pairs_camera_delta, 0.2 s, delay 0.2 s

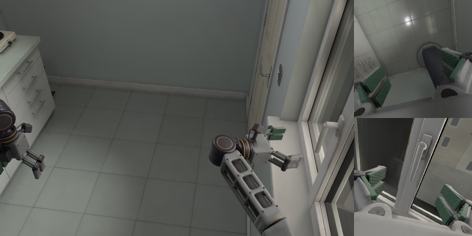R 362 91 1128, 98 -4 21, 18 65 -74, 112. L -489 166 1121, 0 75 66, 99 10 -10, 112. Camera 2303, 0 -75 -66

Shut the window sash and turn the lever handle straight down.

R: position x=+0 y=+0 z=+2 rotation rx=+0.0 ry=+0.1 rz=+0.2 | L: position x=+1 y=+0 z=+1 rotation rx=+0.0 ry=+0.0 rz=+0.1
